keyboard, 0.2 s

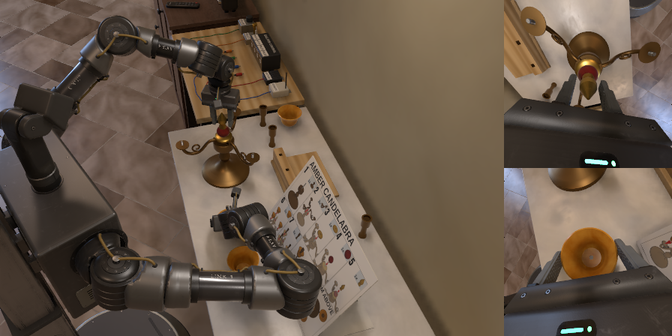R -76 1164 897, -9 76 64, 99 0 14, 94. L -103 986 1159, 0 100 -1, -97 0 25, 42. Base. Camera 1215, -1 72 69, 100 1 0

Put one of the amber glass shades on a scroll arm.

R> x6
